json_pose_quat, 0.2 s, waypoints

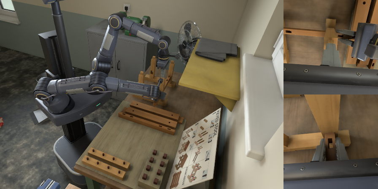R 468 366 92, -25 69 -68, 94 34 0, 20. L 454 401 239, 9 3 -99, 34 -94 0, 0. Base. Camera 1048 -514 928, -50 60 -62, 74 67 5
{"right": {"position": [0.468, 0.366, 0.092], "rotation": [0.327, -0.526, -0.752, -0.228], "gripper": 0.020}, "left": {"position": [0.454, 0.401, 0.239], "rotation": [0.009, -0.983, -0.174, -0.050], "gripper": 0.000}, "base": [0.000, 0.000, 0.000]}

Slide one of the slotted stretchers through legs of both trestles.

{"right": {"position": [0.468, 0.367, 0.092], "rotation": [0.328, -0.525, -0.751, -0.227], "gripper": 0.000}, "left": {"position": [0.454, 0.400, 0.233], "rotation": [0.007, -0.984, -0.174, -0.050]}}
